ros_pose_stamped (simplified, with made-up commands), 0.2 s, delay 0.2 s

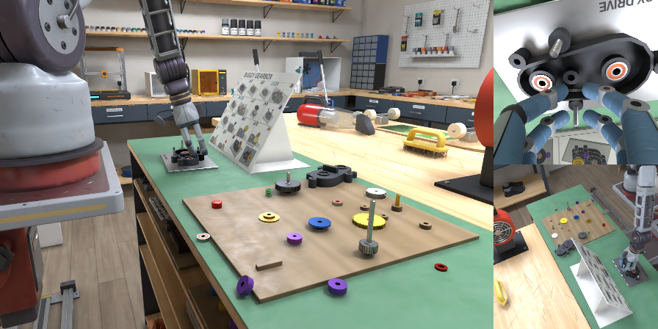R 582 452 37, 26 -7 -96, 23 97 -1, 15, tips 18 -16 147, 18 16 147, -18 16 147, -18 -16 147. Base. Camera 288 -566 289, 39 88 -27, 91 -41 0
pose: {position: {x: 0.5818, y: 0.4516, z: 0.0368}, orientation: {x: 0.117, y: 0.983, z: -0.020, w: 0.137}}
gripper: {position: 0.0153}
thumb: {thumb_x: 0.0182, thumb_y: -0.0157, thumb_z: 0.1468}
index: {index_x: 0.0184, index_y: 0.0156, index_z: 0.1467}
middle: {middle_x: -0.0184, middle_y: 0.0160, middle_z: 0.1466}
ring: {ring_x: -0.0184, ring_y: -0.0159, ring_z: 0.1466}
base: {forward: 0.0000, left: 0.0000, turn_left: 0.000}

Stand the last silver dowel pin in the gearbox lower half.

pose: {position: {x: 0.5834, y: 0.4518, z: 0.0347}, orientation: {x: 0.117, y: 0.983, z: -0.019, w: 0.137}}
gripper: {position: 0.0158}
thumb: {thumb_x: 0.0182, thumb_y: -0.0157, thumb_z: 0.1470}
index: {index_x: 0.0184, index_y: 0.0152, index_z: 0.1463}
middle: {middle_x: -0.0184, middle_y: 0.0162, middle_z: 0.1466}
ring: {ring_x: -0.0184, ring_y: -0.0149, ring_z: 0.1465}
